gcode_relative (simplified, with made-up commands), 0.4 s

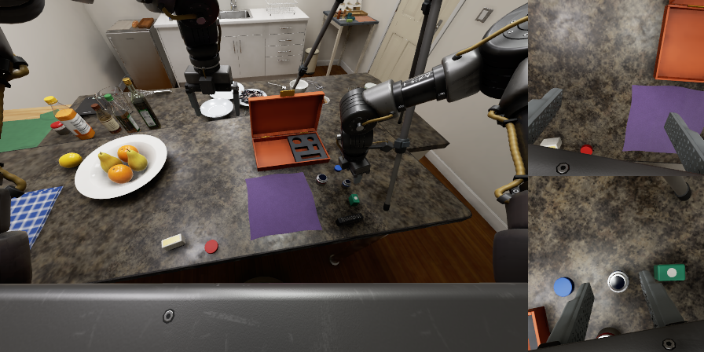R 505 -325 88, 6 -36 -93, -99 -16 0, 50. L 600 140 282, 0 0 -100, 0 -100 0, 110. Base. Head 0 54. Camera 124 -1 602, 59 0 -81, 0 -100 0

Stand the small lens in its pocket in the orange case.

T1 G91 G1 X0.5 Y-0.5 Z-1.5
